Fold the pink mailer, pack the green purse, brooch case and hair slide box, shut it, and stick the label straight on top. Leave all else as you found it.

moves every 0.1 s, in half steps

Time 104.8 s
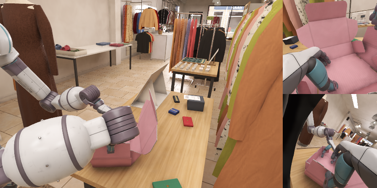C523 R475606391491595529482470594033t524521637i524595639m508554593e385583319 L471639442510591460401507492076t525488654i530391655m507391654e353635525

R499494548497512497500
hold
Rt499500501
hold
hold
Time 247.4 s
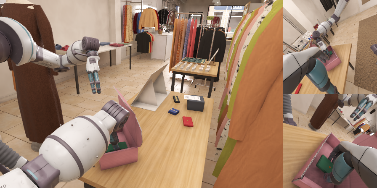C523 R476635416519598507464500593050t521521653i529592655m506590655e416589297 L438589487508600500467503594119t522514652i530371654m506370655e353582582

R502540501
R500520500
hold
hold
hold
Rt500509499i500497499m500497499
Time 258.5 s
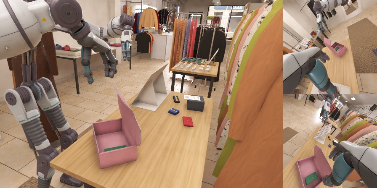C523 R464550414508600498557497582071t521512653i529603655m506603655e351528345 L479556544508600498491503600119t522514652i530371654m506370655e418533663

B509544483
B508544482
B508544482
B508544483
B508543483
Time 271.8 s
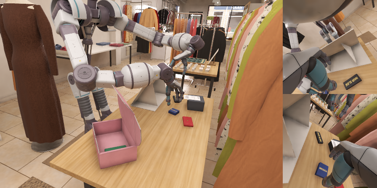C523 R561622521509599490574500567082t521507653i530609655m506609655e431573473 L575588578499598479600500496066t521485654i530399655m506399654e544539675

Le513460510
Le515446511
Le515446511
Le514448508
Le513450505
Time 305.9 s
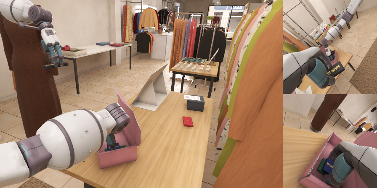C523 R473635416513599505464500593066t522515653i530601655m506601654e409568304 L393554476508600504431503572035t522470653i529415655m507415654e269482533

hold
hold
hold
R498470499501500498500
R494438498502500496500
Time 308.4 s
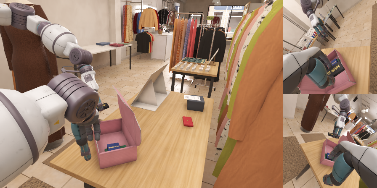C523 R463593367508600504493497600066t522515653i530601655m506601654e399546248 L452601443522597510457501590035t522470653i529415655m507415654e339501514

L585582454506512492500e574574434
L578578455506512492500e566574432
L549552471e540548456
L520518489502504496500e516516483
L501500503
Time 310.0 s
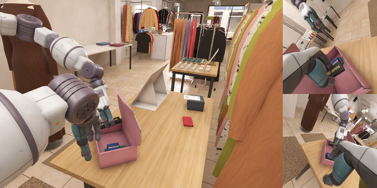C523 R464593366508600504493497600066t522515653i530601655m506601654e398546248 L466615436526596510464500593035t521470653i530415655m507415654e353516500

L514588508491500522500e526578448
L518580510493500521500e531566442
L516570509494500519500e530558439
L507570505493500517500e526556444
L504554502
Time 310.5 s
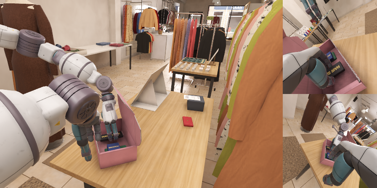C523 R464594366508600504493497600066t522515653i530601655m506601654e398546248 L468636438508600502465500594035t521470653i530415655m507415655e360534486

L504534502
L502516501
L499506502502500501500t502488497
L497504501
hold
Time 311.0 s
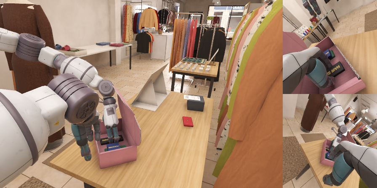C523 R464594366508600504493497600066t522515653i530601655m506601654e398546248 L468640438506600502464500593035t521470653i530415655m507415654e361537483

hold
Lt501491499i500506499
Lt500497500i500502500m500501500
Lt500501500i500499500m500499500
hold
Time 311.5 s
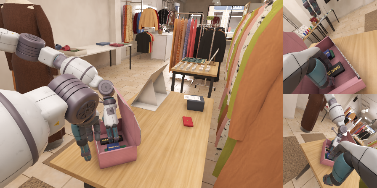C523 R464594366508600504493497600066t522515653i530601655m506601654e398546248 L468640438506600502464500593038t521472653i530415655m507414655e361537483

Li500499500m500499500
Lt501500500i500498500m500499500
Lt500502500i500496500m500497500
Lt500506500i500491500m500494500
Lt500507500i500490500
Lt501507500i500491500m499496500
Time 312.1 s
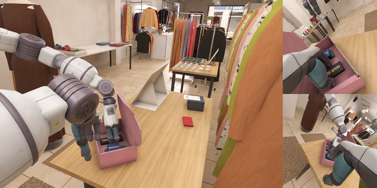C523 R464594366508600504493497600066t522515653i530601655m506601654e398546248 L468640438506600502464500593048t521477653i530409654m507408655e361537483

Lt501505500i500493500
hold
hold
Lt500498500i500501500
Lt500495500m500501500
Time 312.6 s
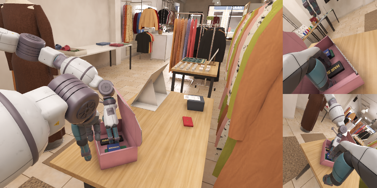C523 R464594366508600504493497600066t522515653i530601655m506601654e398546248 L468640438506600502464500593055t522480653i530403654m506407655e361537483

Lt500490499i500505500m500503499
Lt501487499i500508500m500504499
Lt501489498
Lt499505501i500500501m500497501
Lt499509501i500498500
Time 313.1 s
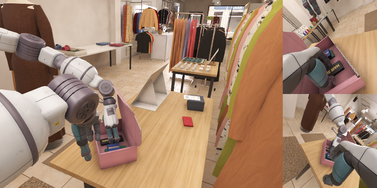C523 R464594366508600504493497600066t522515653i530601655m506601654e398546248 L468640438506600502464500593038t523468652i530409654m506410654e361537483

Lt499510501i500497500
Lt500504500i500497500m500499500
hold
hold
Le494514499
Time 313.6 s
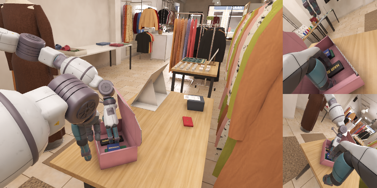C523 R464594366508600504493497600066t522515653i530601655m506601654e398546248 L468640438506600502464500593051t521478653i530407654m506407655e361537483

Le488528497
L500504500e485534496
Le485534496
Le485532494
hold
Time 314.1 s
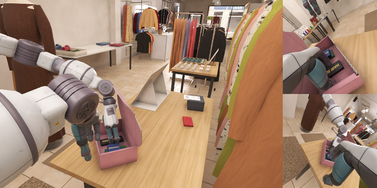C523 R464594366508600504493497600066t522515653i530601655m506601654e398546248 L468640438506600502464500593051t521478653i530406655m506407655e357545482

hold
Li500500501
hold
Li500501500
L499504502
L499494502501500498500t500498501i500505500m500503500
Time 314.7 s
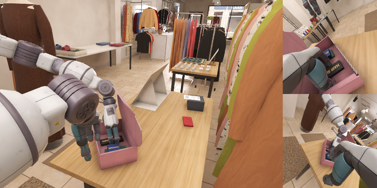C523 R464594366508600504493497600066t522515653i530601655m506601654e398546248 L468640438506600502464500593051t521478653i530406655m506407655e357546482

L497466501502500494500t500494500i500508500m500507500
L494432498505500489500t500491500i500511500m500510500
L487400495509500480500t500490500i500506500m500505500
L475388493510498472500t500496500i500504500m500505500e446434590
L466382498504490469500t500497500i500502500e433430595
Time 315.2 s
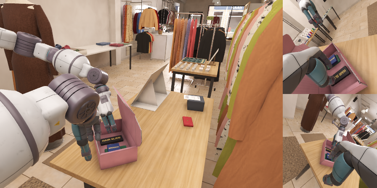C523 R464594366508600504493497600066t522515653i530601655m506601654e398546248 L465619437522597509463500593031t522468653i530417655m506416655e349536496

L463380506495478472500i500503499e425434590
L460386511487468475500t500492498i500506498m500503499e417446582
L460394513480462476500t500499500i500500499m500501500e413460572
L465404511477460477500t500497499i500502500m500502499e415490557
L470410509477460477500t500502501i500497501m500499500
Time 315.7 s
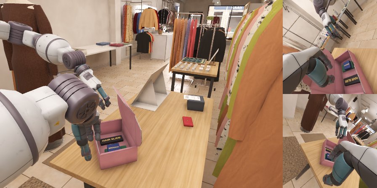C523 R464594367508600504493497600066t522515653i530601655m506601654e398546248 L457591440541591507440522577024t522464652i530420654m506419654e329524516

L474420504479460478500
L485426504478458475500t500502501
L492432503479456474500e438600487
L497442501477454473500e454596476
L507446494476450470500e471606457
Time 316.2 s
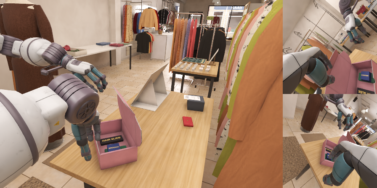C523 R464594367508600504493497600066t522515653i530601655m506601654e398546248 L454572440557582507425549544028t521466653i530419654m506418654e313543516

L517456490476448470500
L530470480473442467500
L543482477472438464500
L556502472471436466500e535664326
L565516471475440467500e545632317
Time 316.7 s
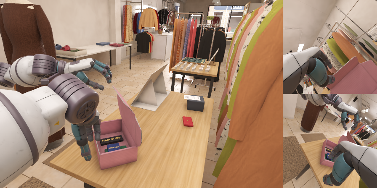C523 R464594367508600504493497600066t522515653i530601655m506601654e398546248 L463565435570569518431572498028t521466653i530419654m506418654e315578489

L559532479482456477500
L546546494492474488500
L539552510498488495500
L536552513
L524536510
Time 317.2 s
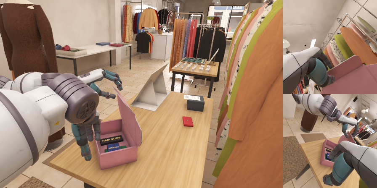C523 R464594367508600504493497600066t522515653i530601655m506601654e398546248 L475574434573562528442578478028t522466653i530418654m506418654e321590467

hold
hold
L500502500
L500502500
Lt500496500i500502500m500502500
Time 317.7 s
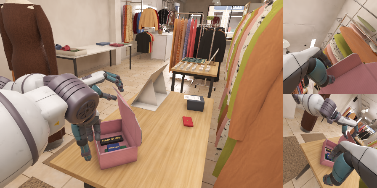C523 R464594366508600504493497600066t522515653i530601655m506601654e398546248 L476576435573562528442578478028t522466653i530418654m506418654e321591466

Lt500494500i500504500m500504500
Li500504500m500504500
Lt500495500i500504500m500504500
Lt500495500i500504500m500504500
Lt500495500i500504500m500504500
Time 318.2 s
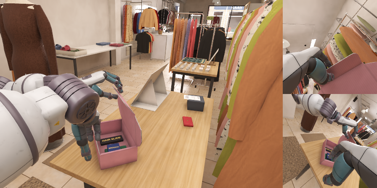C523 R464594366508600504493497600066t522515653i530601655m506601654e398546248 L476576435573562528442578478013t522458653i530424654m506424654e321591466

Lt500495500i500505500m500504500
Lt500495500i500505500m500504500
Lt500495500i500505500m500504500
Lt499495500i500505500m500505500
Lt499495500i500505500m500505500
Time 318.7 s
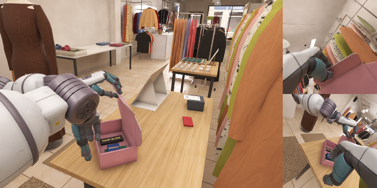C523 R464594366508600504493497600066t522515653i530601655m506601654e398546248 L476576435573562528442578478001t522452654i530431655m506430655e321591466

Lt500500499i500500499m500505500
Lt501492497i500505498m500501499
Lt502483494i500510496m500503498
Lt503475490i499515494m501505496
Lm501506496
Lt502477491i499515494m501507497
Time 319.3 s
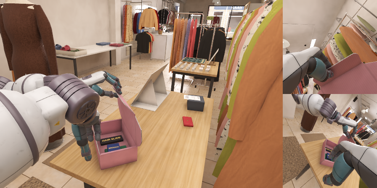C523 R464594367508600504493497600066t522515653i530601655m506601654e398546248 L476576435573562528442578478000t522450653i529432654m506431654e321591466

Lm500507497
hold
hold
hold
hold
L496504498503500493500e493504501
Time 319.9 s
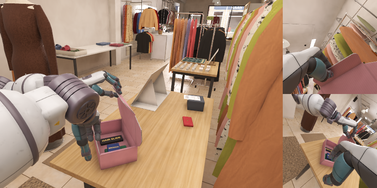C523 R464594366508600504493497600066t522515653i530601655m506601654e398546248 L476576435573562528442578478000t521450653i529432654m506431654e321591466

L490512498510498476500e471522486
L485524496515498461500e458536471
L487528495517500455500e462534466
L495530496518500453500e480518476
L501532498518500453500e505502489
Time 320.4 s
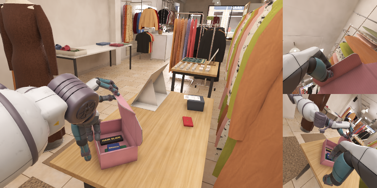C523 R464593366508600504493497600066t522515653i530601655m506601654e398546248 L474580434587535534468594487000t521450653i529432654m506431654e314596462

L505532498518500458500
L504522500511500474500
L504506500505500489500
hold
hold
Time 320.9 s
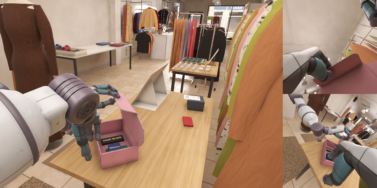C523 R464594367508600504493497600066t522515653i530601655m506601654e398546248 L475582434592514536487599495000t521449653i529432654m506431654e317595461

L498512499t503480493i500514495
L496524500501500498500t501491497i500506498m500503499
L494534499502500496500t500501500i499500500m500501500
L496536500502500494500i500499500m500499500
L498536499502500494500t500501500
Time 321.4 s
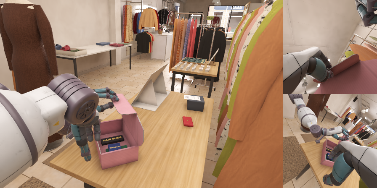C523 R464594366508600504493497600066t522515653i530601655m506601654e398546248 L473587434593511536490599496001t521451653i529430655m506430655e316595461

L502536501502500494500i500500499m500499499
L504536502502500494500t500502500i500500499m500499499
L504534502502500494500t500507500i500496499m500496499
L507534503502500494500t500511500i500492499m500492499
L509532504t500513500i500489499m501488499
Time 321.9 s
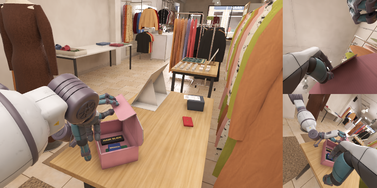C523 R464594366508600504493497600066t522515653i530601655m506601654e398546248 L473594434593506536495600498010t521454653i529424655m506424654e319595459

L511532505501500498500t500513500i501487498m501486499
L511530505501500498500t500510500i501489498m501487499
L509520504i501493499
Li500498500m500497500
Li500502500m500501500
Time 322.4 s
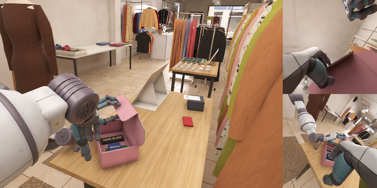C523 R464594366508600504493497600066t522515653i530601655m506601654e398546248 L475600435593503536497600499046t521470653i530404653m507404653e322595457

Li500505500m499503501
Li500507501m499505501
Li500508501m499506501
R513496505506514507500t500505500i500497500m500497500 L489500495498500504500t500498500i500497500m500498500
R534488512517536516500t500509500i500493500m500493500 L464492487497500507500t500497500i500496500
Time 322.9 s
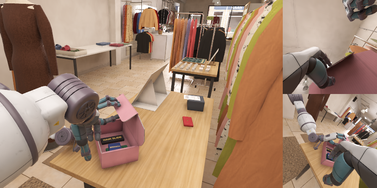C523 R464593367507600505496496600065t522515653i530601655m506601654e398546248 L475599434593504536497600499043t521470653i530408655m505407655e321595457

R551480518525552524500t500512500i500490500m500490500 L441478479495500513500t500497500
R556480517528558527500t500511500i500489500m500489500 L432462475493500517500t500497500
R558482518529560528500t500510500i500489500m500489500 L432442480491500520500t500499500i500502500m500502500
R555486519530560526500t500508500i500494500m500494500 L437424490488500523500t501493498i500507499m500504499
R555490519530560526500t500502500i500494500m500495500 L452420525477504527500t501485496i500513499m500507499
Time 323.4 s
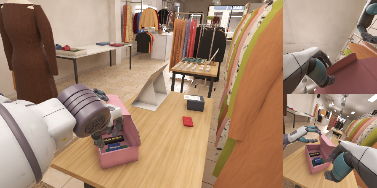C523 R477589372491595528546479586034t522531653i530586655m506586654e396551250 L459589430591521535481598492041t522466653i530405654m506404654e302600461

R553494518528558525500t500502500m500496500 L473436573461510529500t502479494i500515497m500508498
R549498517527556524500t499500500m500499500 L490458609453512528500t499506502i500499501m500501501e451492538
R544502519524550521500t500505499i500496499m500498499 L500476613450512526500t499512503i500497501m500501501e469480552
R540502519522546520500t500501500i500499500m500499500 L504484604450512526500i500499502m500504501e489460578
R539504515522546520500t500502500i500498500 L510490598450512526500m500504500e504438604
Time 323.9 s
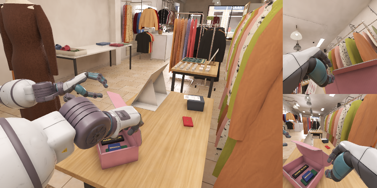C523 R489588378490584553583478552027t522534653i530581654m506583654e394557252 L456580451584552512456580460033t522465653i530412654m506410654e292596474

R539506516524548521500t500498500i500501500m500501500 L514498591448512530500i500505500m500505500
R539510516524550521500t500500501i500501500m499500500 L518508586447512532500i500504500m500504501
R540510517524550521500m500499500 L522514577445512533500m500504501
R540510517522550520500t500501500m500499500 L525524569443514532500t500496499i500504499m500501499
R529512513516536513500 L528532557445514533500t500502501i500501500m500502500
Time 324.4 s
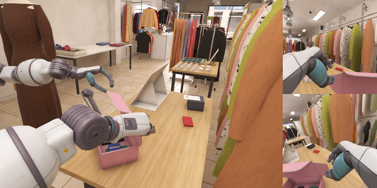C523 R498588382499572570598488514028t521534654i530582655m506582654e390570262 L459582469570569479436546438029t521466653i530418655m506416655e296577498

L532540548448512530500t500499500i500502499m500502499e536414563
L531538535453510528500t501493499i500506499m500505499
L519524521471506518500t500500501i500499500m500501500
L506510507t500502501
Lm500498501
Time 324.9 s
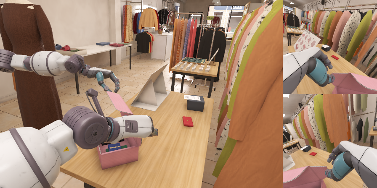C523 R501590383504568573600492502027t522534653i530582655m506582654e388573265 L465590477552568448425508434024t522464653i530420654m506419654e303562508

Lt500502500
hold
hold
hold
R499498502
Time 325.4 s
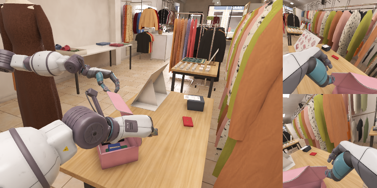C523 R501589383504568573600491502027t522534653i530582655m506582654e388573265 L465590477552568449425508434027t521466653i530418654m506418655e303562508

R498498504
hold
hold
L500502500
hold
R500508511 L502510494501498498500
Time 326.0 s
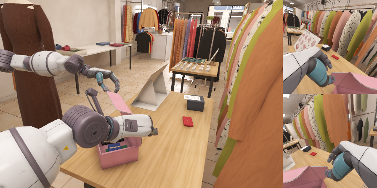C523 R501589384504568573600491502027t522534653i530582655m506582654e388573265 L465590477552568449425508434027t521466653i530418654m506418655e303562508

R501522529502498496500 L507522488503496497500
R502536542502498494500 L515536480503496497500
R505538544 L525534478502496496500
R505532539e504516532 L528532475
R504532536 L526532474
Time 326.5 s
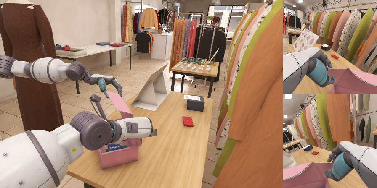C523 R502597394505567574599489503027t522534653i530582655m506582654e389578273 L470598472555568451427511432028t521466653i530418654m506418655e306569501

R500526526 L519526482
L510512491
R499502502
hold
hold
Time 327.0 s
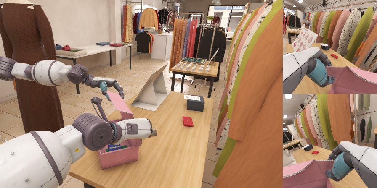C523 R502600396505567574599489503027t522534653i530582655m506582654e389579276 L472600471555568452427511432028t521466653i530418654m506418655e309571499

hold
hold
L500498500
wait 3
Rt500501500i500498500m500498500 Lt500497500i500501500m500502500
Rt500504500i500495500m500496500 Lt500494500i500504500m500505500
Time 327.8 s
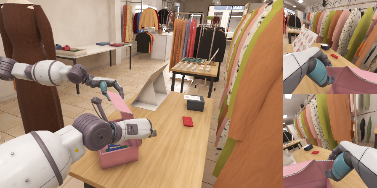C523 R502600396505567574599489503027t522534653i530582655m506581654e389579276 L472600471555568452427511432027t521466653i530418654m506418655e309571499

Ri500495500m500496500 Lm500505500
Rt500504500i500494500m500495500 Lt500495500i500504500m500505500
Rt500504500i500494500m500495500 Lt500495500i500504500m500505500
Rt500504500i500494500m500495500 Lt500495500i500504500m500505500
Rt500504500i500494500m500495500 Lt500495500i500504501m500506500
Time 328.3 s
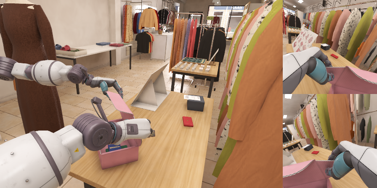C523 R502600396505567574599489503012t522541653i530573655m506574654e389579276 L472600471555568452427511432012t522457653i530425654m506426655e309571499

Rt499504500i500494500m500495500 Lt500495500i500504501m500500499
Rt499504500i500494500m500495500 Lt500495500i500505500
Rt500504500i500495500m500499500 Lt500500499i500507499
Rt501500500i500498500m500499500 Li500507499
Rt501504499i500497499m500498499 Lt500497499i500502499m500501500
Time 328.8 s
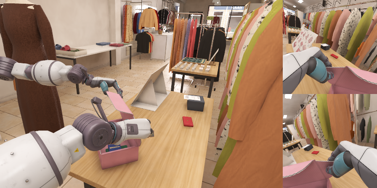C523 R502600396505567574599489503003t521544653i530565655m506571655e389579276 L472600471555568452427511432005t522454653i530433655m506426654e309571499

Rt501508497i500495497m500496498 Lt500492498i500503498m500502499
Rt501511497i499493497m500495498 Lt500490498i500503498m500503499
Rt501510497
Rt501510497
Rm501495498 Li499504499
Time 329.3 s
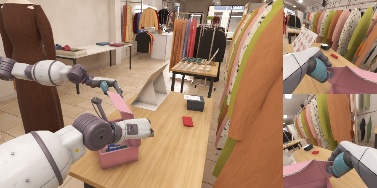C523 R502600396505567574599489503000t521546653i529564654m506569654e389579276 L472600471555568451427511432001t522451653i530433654m506426654e309571499

Rt501510497 Lm500503499
Lt501493498i499505498
Li500505498
R497500501499504502500 L498500499501496503500t501492498
R492498503491520507500 L494500493502478510500t501492497m500503499
R486498503485540511500 L492500488503460519500t501491497e518542449
R481498505486554512500 L488500482499446517500i500505498m500504498e525552430
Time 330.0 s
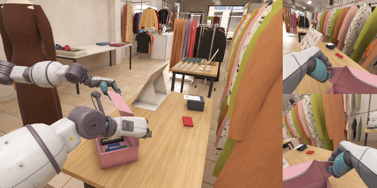C523 R500600396514572568599494486000t521546653i529563654m506570655e386584281 L471600470557573462440506421001t521451653i530433654m505425655e310576494

R478498506493562510500 L489498480497440512500t501491497i500506498m501505498e535554419
R474500511496568509500 L490500472496436509500e543556405
R468500519496568509500 L492498464496434509500e557548398
R464500528497560507500 L494498452497442507500e561534402
R463500536498548506500 L499500447499454506500
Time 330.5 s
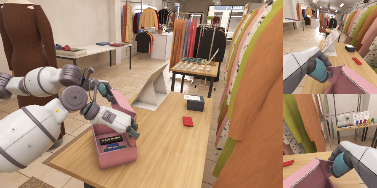C523 R495599398538575553581500442000t520548652i529565655m506570655e374598307 L468599465565575489483500402000t520449652i530432654m506426654e320588472

R464502539500530500500t502508498i500492497m500494497 L501502446502472501500
R464506539501516492500e475514539 L499508447503486493500
R461516529504506485500m500499500e462520503 L492518453507494483500t502492498i499508497m500501500
R459526519508502477500e447526482 L483526458512498477500
R457534508511498470500t498508497 L475534467514500473500
